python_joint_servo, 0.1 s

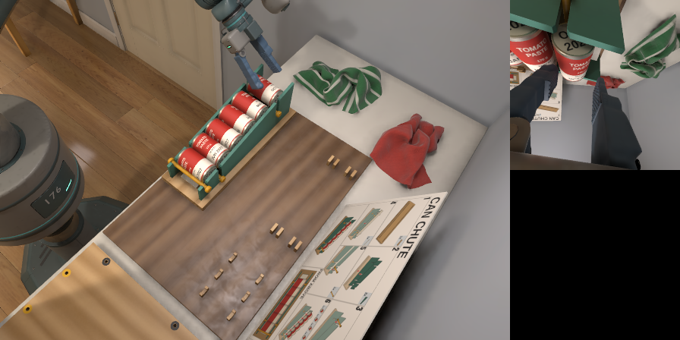R joints -48 41 86 -63 42 117, 627 436 177, 72 -10 -69, 32 93 20, 58. Torso joints 199. Base. Camera 786 -282 885, -13 50 -86, 94 33 5
arm.servo_j([-0.834, 0.716, 1.501, -1.104, 0.736, 2.044])
arm.gripper.move(0.058)
torso.move(0.199)
base.move(0.000, 0.000, 0.000)

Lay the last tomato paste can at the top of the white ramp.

arm.servo_j([-0.834, 0.634, 1.526, -1.047, 0.764, 1.966])
arm.gripper.move(0.090)
